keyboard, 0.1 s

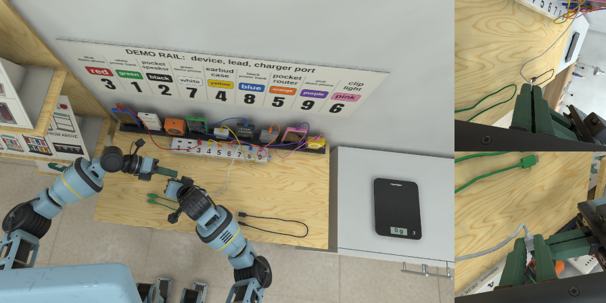R -181 999 202, -43 77 47, -84 -53 12, 11. L -191 1005 234, 85 51 -11, 50 -86 -7, 1. Base. Camera 1123, 0 95 30, 100 0 0

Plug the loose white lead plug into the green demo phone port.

R> x11 L> z13
